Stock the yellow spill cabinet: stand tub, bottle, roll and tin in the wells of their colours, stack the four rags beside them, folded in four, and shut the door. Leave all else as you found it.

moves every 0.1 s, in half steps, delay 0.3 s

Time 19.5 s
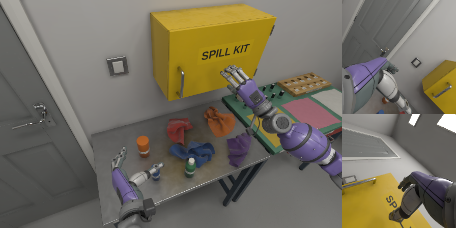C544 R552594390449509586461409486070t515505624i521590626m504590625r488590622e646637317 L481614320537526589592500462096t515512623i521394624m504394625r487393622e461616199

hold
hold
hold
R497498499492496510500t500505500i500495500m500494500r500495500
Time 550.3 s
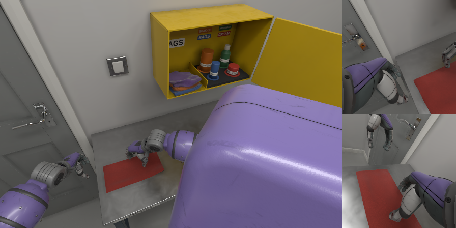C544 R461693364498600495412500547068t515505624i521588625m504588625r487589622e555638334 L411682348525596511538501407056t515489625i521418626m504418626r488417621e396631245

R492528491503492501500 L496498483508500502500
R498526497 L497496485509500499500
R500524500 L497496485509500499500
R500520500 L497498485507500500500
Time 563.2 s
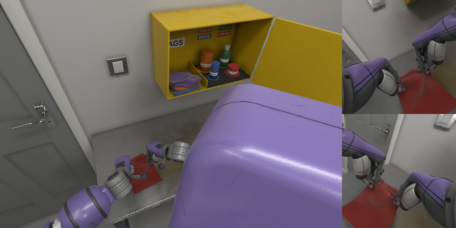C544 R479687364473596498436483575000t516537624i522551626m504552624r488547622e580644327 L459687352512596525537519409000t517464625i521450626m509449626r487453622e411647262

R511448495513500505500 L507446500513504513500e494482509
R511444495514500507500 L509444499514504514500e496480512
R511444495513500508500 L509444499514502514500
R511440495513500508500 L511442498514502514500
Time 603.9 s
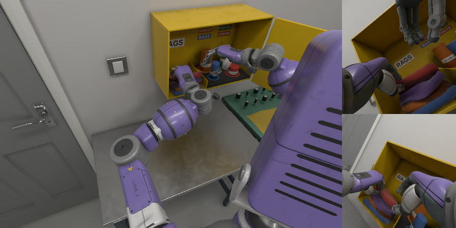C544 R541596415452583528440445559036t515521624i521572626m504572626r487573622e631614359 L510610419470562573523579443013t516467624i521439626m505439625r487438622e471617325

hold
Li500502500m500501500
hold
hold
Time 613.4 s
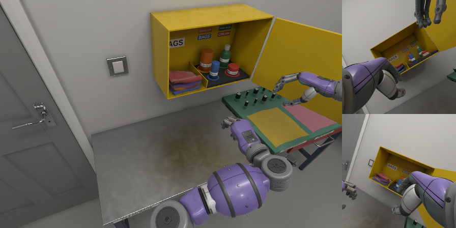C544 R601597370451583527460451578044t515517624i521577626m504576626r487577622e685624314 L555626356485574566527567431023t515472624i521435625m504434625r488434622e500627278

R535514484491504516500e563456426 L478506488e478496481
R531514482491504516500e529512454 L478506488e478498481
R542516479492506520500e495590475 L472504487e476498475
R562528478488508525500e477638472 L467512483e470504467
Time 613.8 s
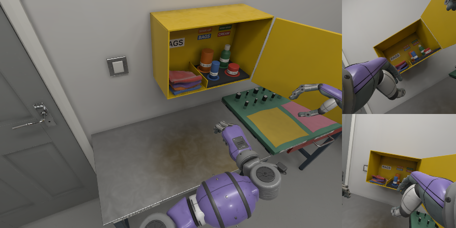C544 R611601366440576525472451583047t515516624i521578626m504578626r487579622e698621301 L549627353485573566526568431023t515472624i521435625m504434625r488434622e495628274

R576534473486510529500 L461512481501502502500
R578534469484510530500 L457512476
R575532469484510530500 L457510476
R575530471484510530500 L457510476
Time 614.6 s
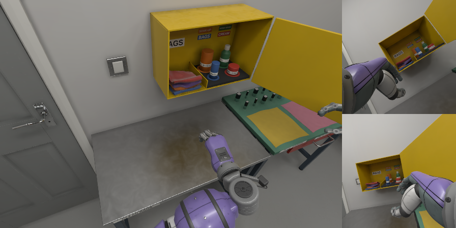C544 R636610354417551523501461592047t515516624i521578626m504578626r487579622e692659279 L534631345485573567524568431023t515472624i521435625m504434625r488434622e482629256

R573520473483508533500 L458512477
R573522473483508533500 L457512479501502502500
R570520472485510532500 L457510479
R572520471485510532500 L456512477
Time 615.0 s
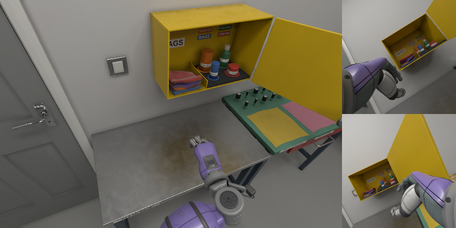C544 R651614348409533525516472595047t515516624i521578626m504578626r487579622e686668270 L525634340485573567522569431023t515472624i521435625m504434625r488434622e476628245

R573516475487508531500 L457512476501502502500
R576514480486508529500 L457514476
R580508490488506525500 L456512477
R582498500491504518500 L456512477499502503500
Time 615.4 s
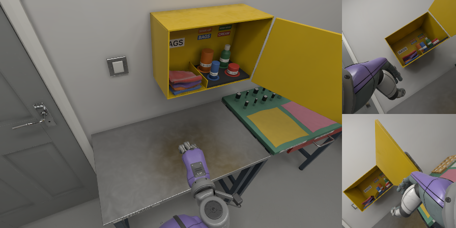C544 R666617342405515529527487595047t515516624i521578626m504578626r487579622e682672263 L516636336485572568520569431023t515472624i521435625m504434625r488434622e472626233

R585490515495502511500 L458510477
R592484530497500507500 L457512476
R590478541499498503500 L456512477500502500500
R586474548500496500500 L456512477501502502500
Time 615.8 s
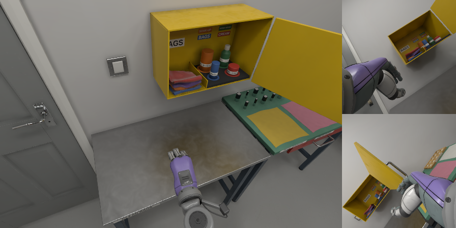C544 R682617341405502532532499595047t515516624i521578626m504578626r487579622e686669263 L507638331485572568518570431023t515472624i521435625m504434625r488434622e470624221

R571474559499494498500e543432560 L457512479
R558472572500492500500e535426570 L456512477
R538474585500492500500e531420571 L458512477501502502500
R525472599500490500500 L457512476
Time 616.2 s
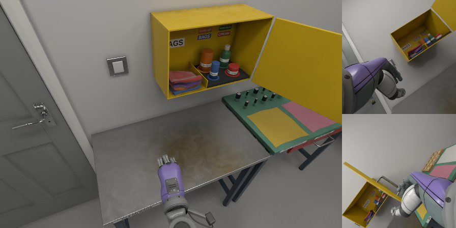C544 R700612349405500530530500595047t515516624i521578626m504578626r487579622e696657273 L499641326485571569517570431023t515472624i521435625m504434625r488434622e470620210

R514480578499492498500 L466510482
R506490537 L483504492
hold
hold
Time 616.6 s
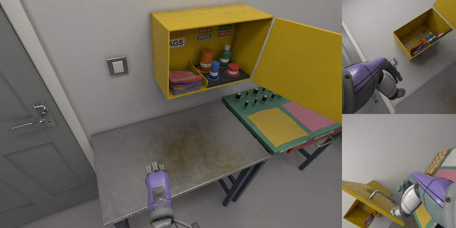C544 R708607366402499522522500598047t515516624i521578626m504578626r487579622e702639286 L490643321485571569516571431023t515472624i521435625m504434625r488434622e471616202

hold
hold
hold
R481500511500494500500
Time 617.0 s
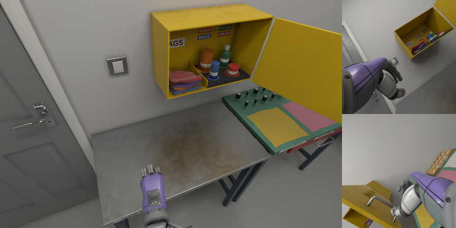C544 R708606368402500522522500598047t515516624i521578626m504578626r487579622e702638287 L489643321485571569516571431023t515472624i521435625m504434625r488434622e471616202

R464500522500488500500
R454500528500486500500
R455500526500486500500
R457500522500486500500
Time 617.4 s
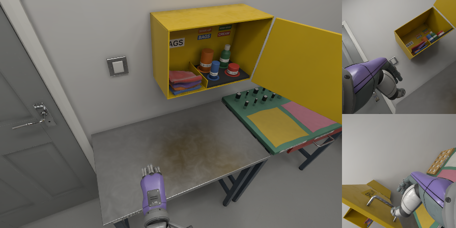C544 R705606370402500518518500598047t515516624i521578626m504578626r487579622e701638288 L489643321485571569516571431023t515472624i521435625m504434625r488434622e471616202

R462500518500488500500
R464500515500492500500
R466500511500494500500
R470500508500494500500
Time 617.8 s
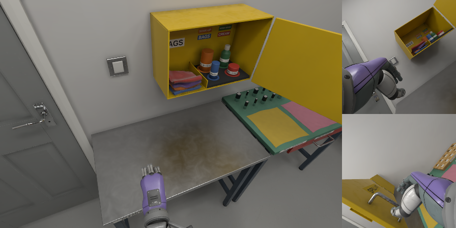C544 R696606374400500508508500600047t515516624i521578626m504578626r487579622e700636292 L489643321485571569516571431023t515472624i521435625m504434625r488434622e471616202

R470500506500494500500
R470500506500494500500
R470500506500494500500
R470500506501494502500
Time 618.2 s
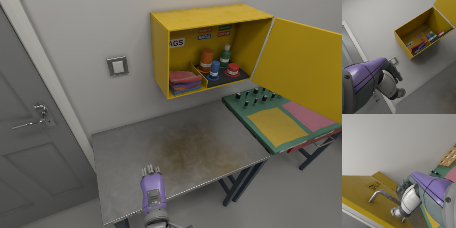C544 R690606376400500504504500600047t515516624i521578626m504578626r487579622e698637294 L489643321485571569516571431023t515472624i521435625m504434625r488434622e471616202

R473500506501494502500
R482500505
R494500502
hold
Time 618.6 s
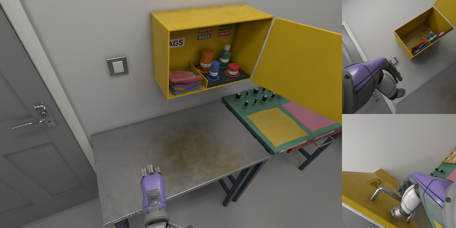C544 R683606377400500499499500600047t515516624i521578626m504578626r487579622e697638295 L489643321485571569516571431023t515472624i521435625m504434625r488434622e471616202

hold
Rt500503500i500497500m500497500r500497500
Rt500506500i500494500m500494500r500495500
Rr500495500
Rt500504500i500494500m500494500r500494500
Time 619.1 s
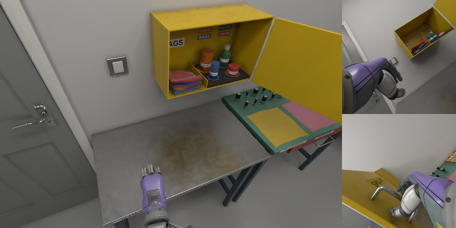C544 R683606377400500499499500600047t515516624i521578626m504578626r487579622e697639295 L489643321485571569516571431023t515472624i521435625m504434625r488434622e471616202

Rt500504500i500494500m500494500r500494500
Ri500494500m500494500r500494500
Rt500504500i500494500m500494500r500494500
Rt500504500i500494500m500494500r500494500
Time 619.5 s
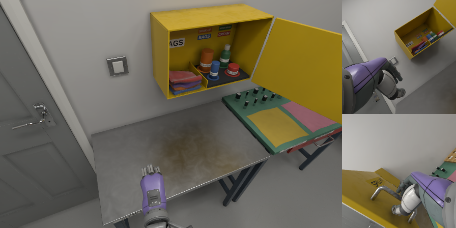C544 R683606377400500499499500600035t515521624i521571626m504571626r487572622e697639295 L489643321485571569516571431023t515472624i521435625m504434625r488434622e471616202

Rt500504500i500494500m500494500r500494500
Rt500504500i500494500m500494500r500494500
Rt500504500i500494500m500494500r500494500
Rt500505500i500494500m500494500r500494500
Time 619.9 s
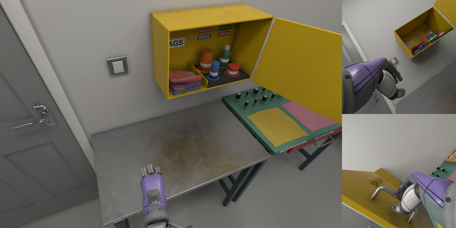C544 R683606377400500499499500600022t515526624i521563626m504563626r487564622e697639295 L489643321485571569516571431023t515472624i521435625m504434625r488434622e471616202

Rt500505500i500493500m500494500r500494500
Rt500505500i500493499m500494499r500494500
Rt500505500i500495499r500495499
Rt500505500
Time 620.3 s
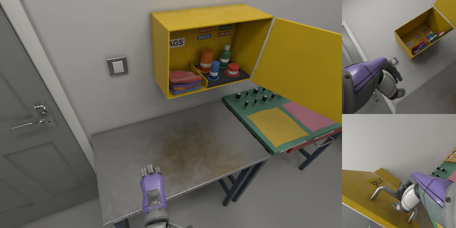C544 R683606377400500499499500600010t515531624i521556626m504556626r487557622e697639295 L489643321485571569516571431023t515472624i521435625m504434625r488434622e471616202

Rt500505500m500499500
Rt500501500r500498500
Rt501510497i499494498m500498499r500496500
Rt502520492i499488495m500495497
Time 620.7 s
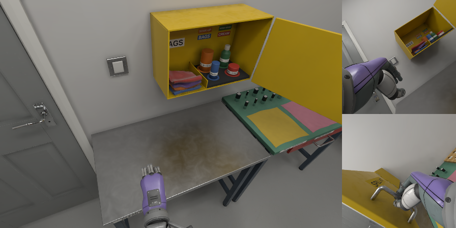C544 R683606377400500499499500600000t515536625i521551625m504551625r487551621e697639295 L489643321485571569516571431023t515472624i521435625m504434625r488434622e471616202

Rt503526487i498484492m500493496
R499500498t503524488r501496498
R496500493500498500500t502523489i497483492m501495498r501495498
R490498485t502520491
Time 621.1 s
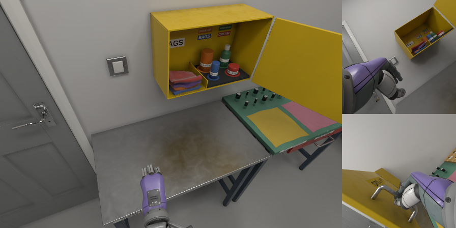C544 R683606377400500499499500600000t516540624i521550625m504548623r487549622e697639295 L489643321485571569516571431023t515472624i521435625m504434625r488434622e471616202

R482498476500496500500i496482492m501497499 L502500499
R474500469500494500500t503522490
R464500461500494500500r501498499
R458500456500494500500m500496498
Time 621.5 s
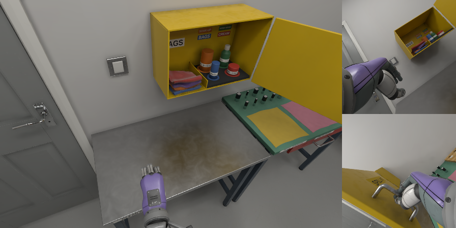C544 R681606376400500498498500600000t515543622i521551625m505546623r487546621e696641294 L489643321485571569516571431023t515472624i521435625m504434625r488434622e471616202

R449500450500494500500i499480491
R441500448500494500500r500499500
R435500447500494500500
R431500448500494500500t503523489
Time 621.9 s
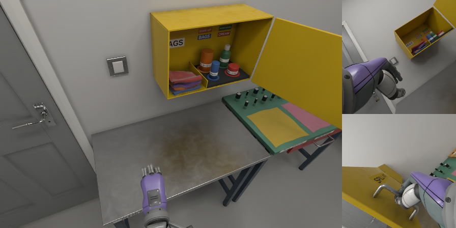C544 R673606368400500494494500600000t515543623i520551626m505546623r488546621e695649289 L489643321485571569516571431023t515472624i521435625m504434625r488434622e471616202

R425500449500494500500
R424500452t503522490r501498499e488532472
R422500456e488528472
R423500460
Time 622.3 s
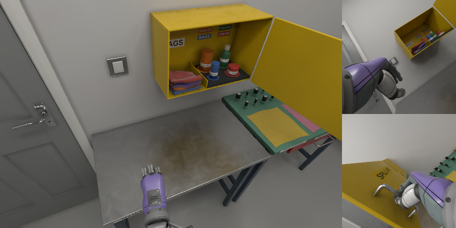C544 R661606359400500491491500600000t516543623i522551626m505545623r488545621e692655284 L489643321485571569516571431023t515472624i521435625m504434625r488434622e471616202

R418500464t503522489
R416500468m500496498
R416500472500498500500
R416500475
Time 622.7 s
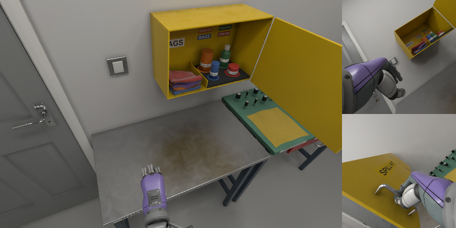C544 R643606349401500490490500599000t515543623i522551626m505545623r489544620e689663278 L489643321485571569516571431023t515472624i521435625m504434625r488434622e471616202

R416500479
R415500485
R413500489
R411500493500502500500
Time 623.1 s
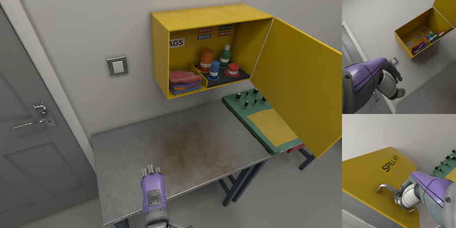C544 R626606344401500489489500599000t515544622i522550626m504545623r489544620e687664277 L489643321485571569516571431023t515472624i521435625m504434625r488434622e471616202

R411502497e489494534
R412502501500504500500t504523489
R412502506500504500500
R413500510500506500500
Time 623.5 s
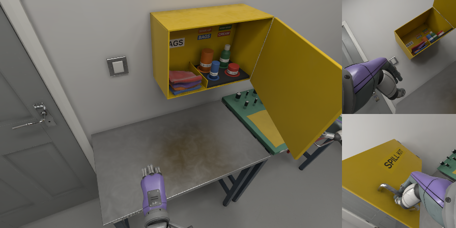C544 R608606341401500490490500599000t515543623i522550625m504545623r489544620e687663281 L489643321485571569516571431023t515472624i521435625m504434625r488434622e471616202

R414502515500508500500
R414502519500510500500
R415502524500512500500
R417502527500514500500
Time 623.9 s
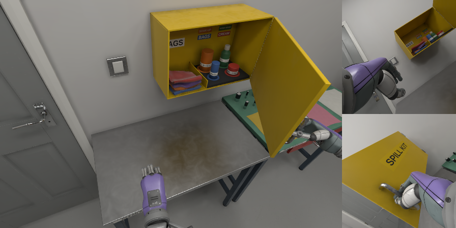C544 R590606342400500492492500600000t515543623i522549625m504545623r489544620e679663292 L489643321485571569516571431023t515472624i521435625m504434625r488434622e471616202

R417502531497516499500
R420502535497518499500t505523489
R419502537499520498500
R421502541499522498500
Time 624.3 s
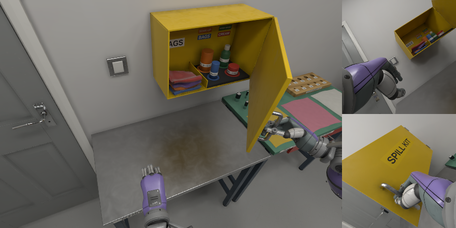C544 R572606345400500501501499600000t515543623i522549625m504545623r489544620e659668302 L489643321485571569516571431023t515472624i521435625m504434625r488434622e471616202

R422502545500522500500
R424502549500524500500e410490513
R428502551499524498500e434474523
R428502554499526498500e445462532
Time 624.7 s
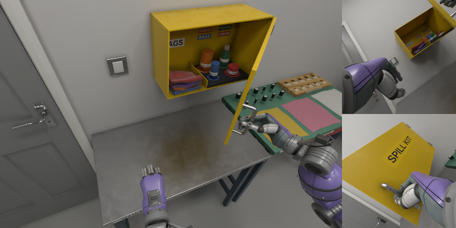C544 R555606352401500514514500599000t515543623i522549625m504545623r489544620e636669305 L489643321485571569516571431023t515472624i521435625m504434625r488434622e471616202

R430502557497526499500e451454535
R434502559497524499500e453450534
R434502564499526498500e451444535
R440502565499526498500e451442531
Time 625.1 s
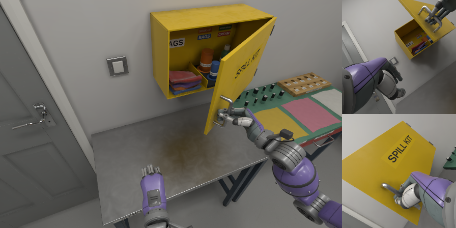C544 R540606362405500530530500595000t515543623i522549625m504545623r489544620e624663311 L489643321485571569516571431023t515472624i521435625m504434625r488434622e471616202

R443502565500526500500e441446520
R449502563500524500500
R455502562499522498500
R460504556497518499500e447452504
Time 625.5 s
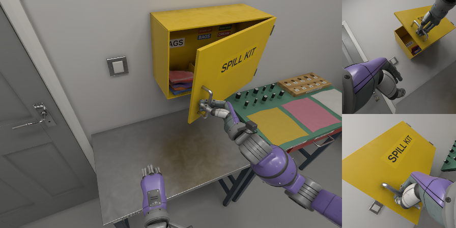C544 R527606375411500546546500589000t515543623i522549625m504545623r489544620e613652316 L489643321485571569516571431023t515472624i521435625m504434625r488434622e471616202

R469504547497516499500t506523489i497481491e465446512
R477502542499514498500e475448512
R487502528499510498500e483466507
hold
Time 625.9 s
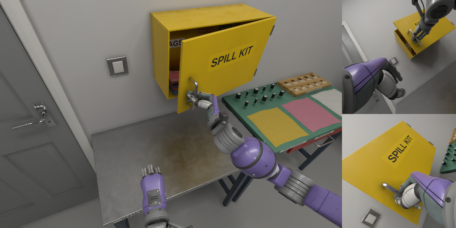C544 R518606385417499556556500583000t515544622i522550625m504545623r489544620e604645316 L489643321485571569516571431023t515472624i521435625m504434625r488434622e471616202

hold
hold
R498502511
R492502520e493480504
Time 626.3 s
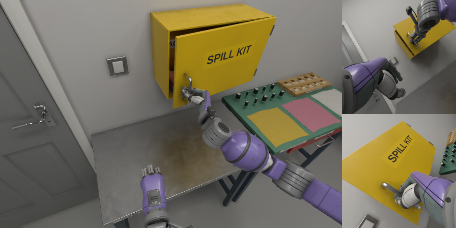C544 R515606390421500561561500579000t515544623i522550626m504545623r489544620e600638318 L489643321485571569516571431023t515472624i521435625m504434625r488434622e471616202

R488502525e493472507
R489502527e493470507
R492502524e493474504
R494502523e493476504
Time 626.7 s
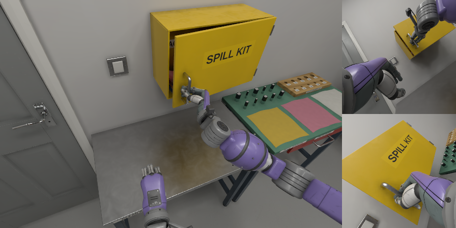C544 R514606392421500562562500579000t515544623i522550626m504545623r489544620e599636318 L489643321485571569516571431023t515472624i521435625m504434625r488434622e471616202

R496502522e495478503
R497502521e495478503
R498502518e497480502
R500502517e498482504
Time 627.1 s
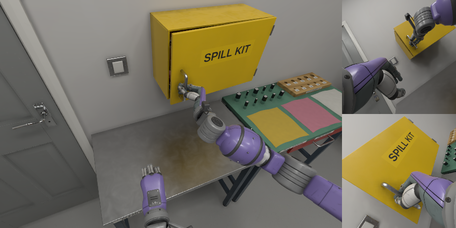C544 R511606397421500561561500579000t515544623i522550626m504544623r489544620e597629319 L489644321485571569516571431023t515472624i521435625m504434625r488434622e471616202

R500502514e497484502
R502502513e499484503
R503502512e499486503
R504502509e502488503
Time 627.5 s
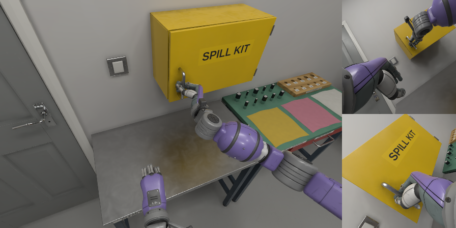C544 R509606400421500561561500579000t515543623i522550625m504544623r489544620e595625319 L489644321485571569516571431023t515472624i521435625m504434625r488434622e471616202

R504502509e502488503
R505502511t506523489e502490503
Re502494503
hold
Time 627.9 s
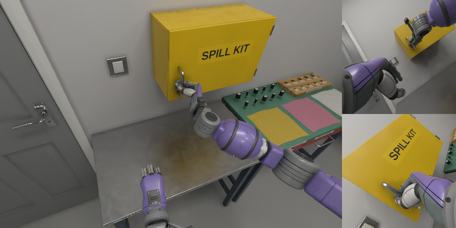C544 R508606401421500561561500579000t515543623i522550625m504544623r489544620e595622320 L489643321485571569516571431023t515472624i521435625m504434625r488434622e471616202

Rt503523489i497483492
hold
Rt503524489i497483492m501496498
hold
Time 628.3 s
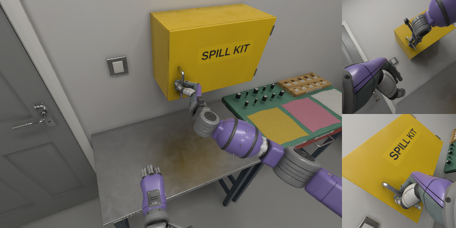C544 R508606402421500561561499579000t515544623i522549625m504544623r489544620e595622320 L489643321485571569516571431023t515472624i521435625m504434625r488434622e471616202

R506504506t502518492i497488494m500497498
R504502502t501506497i499495498m500499499
R500502500t500499500i501500500m500501500r500501500
Rt500498500i500501500m500502500r500502500e501492502
Rt499498500i500501500m500502500r500503500
